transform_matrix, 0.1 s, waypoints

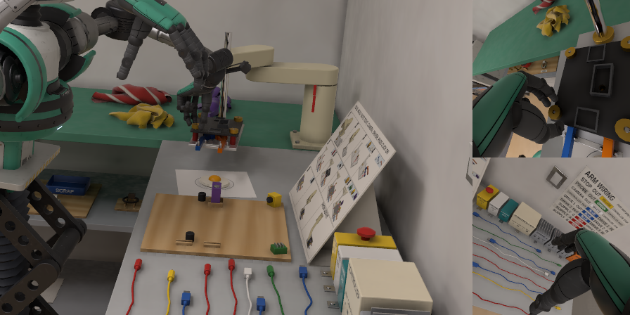R 393 -472 456, 0 0 -100, 100 0 0, 96, tips 15 -12 123, 21 106 124, 4 106 125, -13 107 122, -28 104 102. L 364 429 136, -1 1 -100, 61 -79 -1, 33, tips 15 -23 125, 24 -71 126, 6 -70 126, -10 -40 66, -21 -39 59. Base. Camera 566 -1638 713, -4 95 -31, 99 7 8
right matrix: 0.000 1.000 0.004 0.393 1.000 0.000 0.001 -0.472 0.001 0.004 -1.000 0.456; gripper: 0.096; thumb: 0.015 -0.012 0.123; index: 0.021 0.106 0.124; middle: 0.004 0.106 0.125; ring: -0.013 0.107 0.122; little: -0.028 0.104 0.102
left matrix: 0.793 0.609 -0.006 0.364 0.609 -0.793 0.005 0.429 -0.001 -0.007 -1.000 0.136; gripper: 0.033; thumb: 0.015 -0.023 0.125; index: 0.024 -0.071 0.126; middle: 0.006 -0.070 0.126; ring: -0.010 -0.040 0.066; little: -0.021 -0.039 0.059
base: 0.000 0.000 0.000

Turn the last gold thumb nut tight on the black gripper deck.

right matrix: 0.000 1.000 0.000 0.393 1.000 0.000 0.000 -0.472 0.000 0.000 -1.000 0.456
left matrix: 0.797 0.603 -0.009 0.364 0.603 -0.797 0.003 0.429 -0.005 -0.007 -1.000 0.134; gripper: 0.025; thumb: 0.015 -0.028 0.125; index: 0.024 -0.066 0.126; middle: 0.007 -0.065 0.126; ring: -0.010 -0.040 0.065
